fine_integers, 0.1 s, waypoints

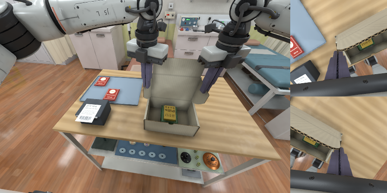R 525 -156 996, 7 0 -100, 39 -92 2, 2. L 513 77 996, 6 0 -100, -31 -95 -2, 2. Base. Head 11 43. Camera 151 15 1268, 72 14 -68, 19 -98 0
52468,-15574,99554,30658,6284,1047,176,51324,7744,99609,-30886,4914,-998,176,0,0,0,1886,7506

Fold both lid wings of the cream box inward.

52160,-15115,99485,30926,4945,1240,9,51154,7374,99549,-31088,3534,-1261,35,-13,-1,-1,1867,7506
